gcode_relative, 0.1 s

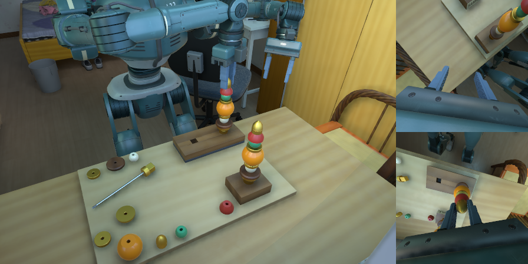R 336 143 1013, 0 0 -100, -48 88 -1, 25. L 306 357 969, 27 -32 -91, -77 -64 0, 60. Base. Camera 958 -255 1404, -71 34 -62, 44 90 0

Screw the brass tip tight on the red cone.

T1 G91 G1 X0.0 Y0.0 Z0.0 A0.2 B0.0 C-11.8 S0.0
